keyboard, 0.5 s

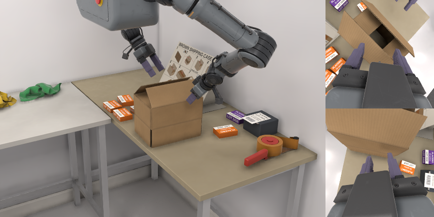R 134 737 1754, -36 73 59, 66 -25 71, 39. L -24 669 1899, 56 79 -27, -42 -1 -91, 75. Base. Camera 972, 0 41 91, 100 -1 0

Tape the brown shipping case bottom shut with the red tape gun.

R> d73 f41 s37 i2 q13 l25 z21 L> d10 r1 s13 q20 j2 z19
